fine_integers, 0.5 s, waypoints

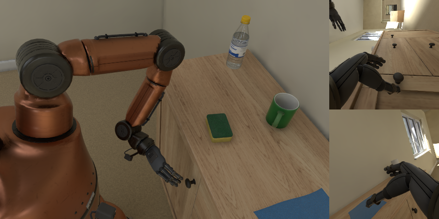R 518 0 1095, 51 84 -19, 84 -44 33, 81, tips 13 -10 103, 18 89 104, 3 90 105, -11 90 102. L 343 272 743, 74 21 -64, -57 69 -44, 70, tips 13 2 104, 18 -81 106, 3 -80 105, -10 -81 102. Camera 502 -141 1548, -30 61 -74, 88 47 3
51848,44,109467,-16582,-13484,-16669,8060,1251,-1033,10330,1776,8897,10428,329,8961,10529,-1056,8988,10219,34253,27242,74316,-9673,20495,-1779,7007,1276,215,10447,1765,-8064,10563,341,-8039,10513,-1047,-8101,10214

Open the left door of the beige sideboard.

51818,41,109477,-16574,-13486,-16677,8060,1251,-1032,10330,1776,8897,10428,329,8961,10529,-1056,8988,10219,34777,27034,73715,-9516,20484,-1549,6917,1276,115,10447,1761,-8081,10560,341,-7940,10513,-1050,-8084,10215
